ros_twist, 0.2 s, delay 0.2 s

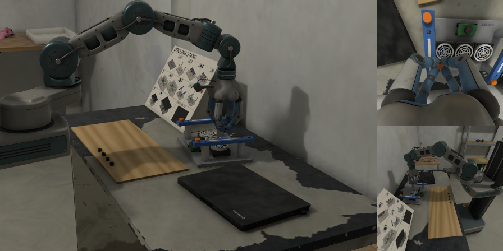R 657 -141 119, -2 0 -100, 87 48 -1, 13, tips 0 -16 156, 16 0 157, 0 16 157, -16 0 157. Base. Camera -290 -1392 641, 51 80 -32, 84 -54 1

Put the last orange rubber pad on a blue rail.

twist: {linear: {x: 0.088, y: -0.070, z: -0.001}, angular: {x: -0.02, y: -0.03, z: -0.06}}
gripper: {position: 0.001}
thumb: {thumb_x: 0.000, thumb_y: 0.000, thumb_z: 0.000}
index: {index_x: 0.000, index_y: 0.000, index_z: 0.000}
middle: {middle_x: 0.000, middle_y: 0.000, middle_z: 0.000}
ring: {ring_x: 0.000, ring_y: 0.000, ring_z: 0.000}
cmd_vel: {linear: {x: 0.000, y: 0.000}, angular: {z: 0.00}}
